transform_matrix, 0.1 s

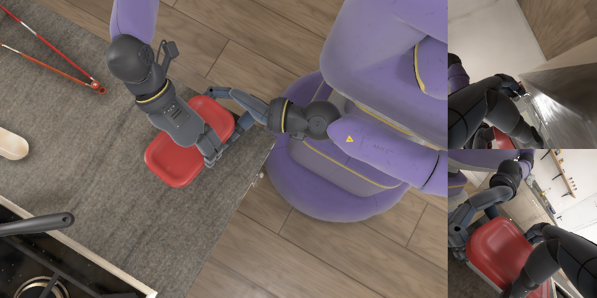R 423 -329 976, 21 8 -97, 14 98 11, 83, tips 17 -16 101, 26 93 106, 7 93 106. L 366 -319 937, 80 -52 -32, 55 84 0, 72, tips 16 9 105, 26 -79 106, 7 -79 106. Camera 563 -186 1799, -19 -10 -98, -51 86 1
right matrix: -0.968 0.137 0.211 0.423 0.157 0.984 0.081 -0.329 -0.196 0.111 -0.974 0.976; gripper: 0.083; thumb: 0.017 -0.016 0.101; index: 0.026 0.093 0.106; middle: 0.007 0.093 0.106
left matrix: -0.265 0.545 0.795 0.366 0.171 0.838 -0.518 -0.319 -0.949 -0.002 -0.316 0.937; gripper: 0.072; thumb: 0.016 0.009 0.105; index: 0.026 -0.079 0.106; middle: 0.007 -0.079 0.106

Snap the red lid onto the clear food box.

right matrix: -0.968 0.139 0.210 0.423 0.160 0.984 0.084 -0.328 -0.195 0.115 -0.974 0.975; thumb: 0.016 -0.016 0.101; index: 0.026 0.094 0.106; middle: 0.007 0.094 0.106
left matrix: -0.266 0.546 0.794 0.366 0.170 0.838 -0.519 -0.320 -0.949 -0.003 -0.316 0.937; gripper: 0.070; thumb: 0.016 0.008 0.105; index: 0.026 -0.078 0.106; middle: 0.007 -0.078 0.106
